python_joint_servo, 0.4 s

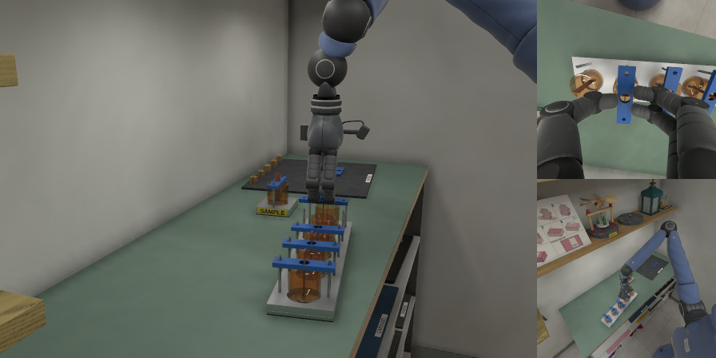R joints -8 127 -1 131 -58 21 90, 499 -516 108, -1 0 -100, 66 75 -1, 17, tips 0 -23 159, 15 17 160, -15 17 160. Torso joints 530. Base. Camera 1080 323 415, -46 -85 -25, -88 47 0
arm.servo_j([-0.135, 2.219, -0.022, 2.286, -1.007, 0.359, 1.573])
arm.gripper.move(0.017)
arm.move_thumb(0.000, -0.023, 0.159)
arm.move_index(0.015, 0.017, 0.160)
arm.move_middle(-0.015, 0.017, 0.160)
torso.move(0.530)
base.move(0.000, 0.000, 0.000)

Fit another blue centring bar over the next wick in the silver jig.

arm.servo_j([-0.143, 2.214, -0.024, 2.286, -1.004, 0.348, 1.569])
arm.gripper.move(0.003)
arm.move_thumb(0.000, -0.018, 0.156)
arm.move_index(0.015, 0.013, 0.158)
arm.move_middle(-0.015, 0.014, 0.159)
